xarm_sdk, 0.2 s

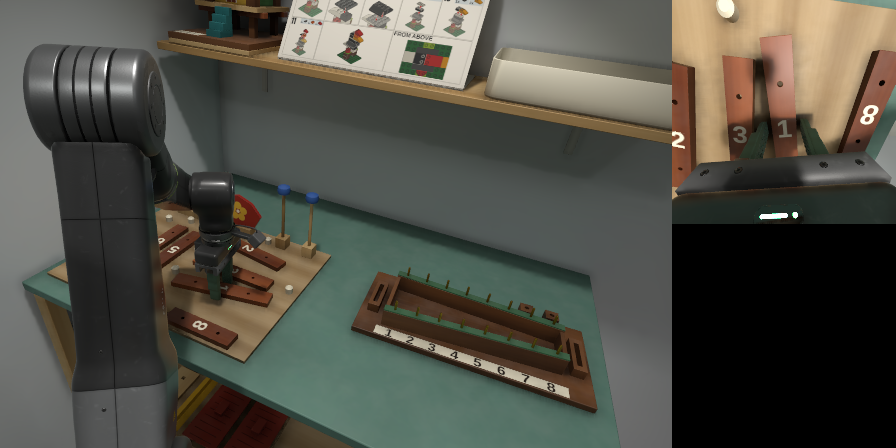R 464 194 24, 0 0 -100, -98 -19 0, 46. Base. Camera -81 -255 606, 80 30 -51, 40 -91 9
arm.set_servo_cartesian([464.0, 194.0, 24.3, 179.9, 0.0, -79.0])
arm.set_gripper_position(355)
base.move(0.0, 0.0, 0.0)

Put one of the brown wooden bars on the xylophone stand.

arm.set_servo_cartesian([464.1, 194.2, 22.4, 179.9, 0.0, -79.0])
base.move(-0.1, -0.1, 0.0)
